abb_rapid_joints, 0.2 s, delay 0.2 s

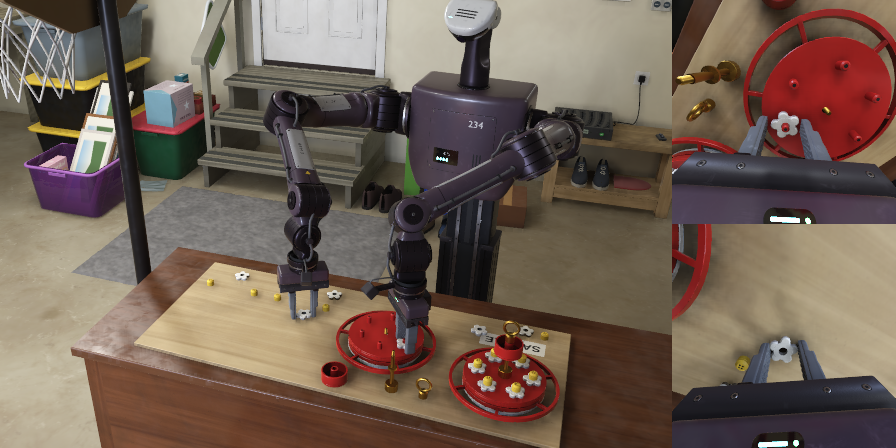R joints 102 35 -122 83 -67 12 101, 549 -234 21, 0 0 -100, 60 -80 0, 35. L joints 103 -2 -126 54 -66 32 99, 604 31 61, 0 0 -100, -77 -64 0, 42. Torso joints 827. Base. Camera 1754 374 954, -81 -36 -46, -41 91 1
T_ROB_R: MoveAbsJ [102.4,35.2,-121.9,83.1,-66.5,12.5,101.1], vmax, fine, tool0;
T_ROB_R: g_MoveTo 35.4;
T_ROB_L: MoveAbsJ [102.9,-2.5,-126.3,53.9,-66.4,31.7,98.6], vmax, fine, tool0;
T_ROB_L: g_MoveTo 42.4;
Set_torso [827.1];
Set_base [0.0,0.0,0.0];

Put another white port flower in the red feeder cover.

T_ROB_R: MoveAbsJ [102.8,35.6,-121.7,83.3,-67.0,12.8,101.0], vmax, fine, tool0;
T_ROB_R: g_MoveTo 0.4;
T_ROB_L: MoveAbsJ [103.5,-2.3,-126.1,54.3,-66.8,31.8,98.6], vmax, fine, tool0;
T_ROB_L: g_MoveTo 48.3;
Set_base [0.0,0.1,0.0];
